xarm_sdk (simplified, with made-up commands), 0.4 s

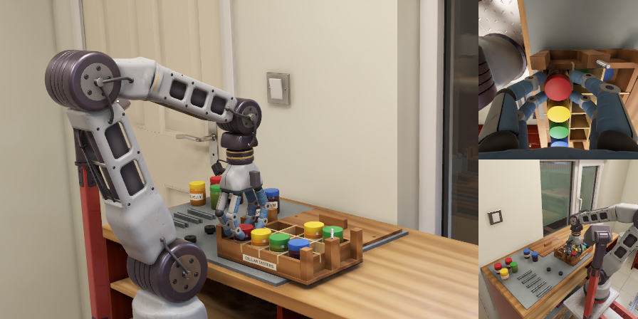R 526 17 77, 0 0 -100, 99 13 0, 37, tips 19 -26 147, 18 26 147, -18 26 146, -18 -26 147. Base. Camera -418 -1314 601, 56 80 -22, 81 -58 -5
arm.set_servo_cartesian([526.1, 16.8, 77.2, 179.7, 0.0, 97.7])
arm.set_gripper_position(247)
arm.move_thumb(18.8, -26.5, 146.6)
arm.move_index(18.4, 26.1, 146.7)
arm.move_middle(-18.4, 26.1, 146.5)
arm.move_ring(-18.4, -25.8, 146.7)
base.move(0.0, 0.0, 0.0)

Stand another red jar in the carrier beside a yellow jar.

arm.set_servo_cartesian([537.3, 37.8, 128.7, 179.7, 0.0, 97.7])
arm.set_gripper_position(355)
arm.move_thumb(18.8, -34.5, 146.5)
arm.move_index(18.4, 34.3, 146.7)
arm.move_middle(-18.4, 34.6, 146.4)
arm.move_ring(-18.4, -34.8, 146.7)
base.move(0.2, 0.0, 0.0)
